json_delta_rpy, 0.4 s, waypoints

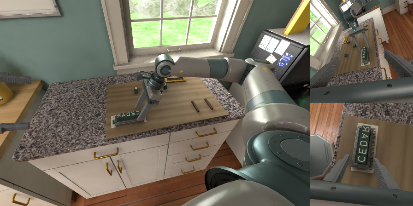R 533 -220 56, 15 42 -90, 94 -33 0, 67. L 528 101 299, -3 -89 -46, -92 21 -34, 128. Base. Camera 124 -45 549, 60 -39 -70, -54 -84 0

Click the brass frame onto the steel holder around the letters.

{"right": {"position": {"x": -0.1, "y": 0.2, "z": 6.9}, "grip": 0.58}, "left": {"position": {"x": -0.3, "y": 0.1, "z": 0.2}}, "base": {"forward": 0.0, "left": 0.1, "turn_left": 0.0}}
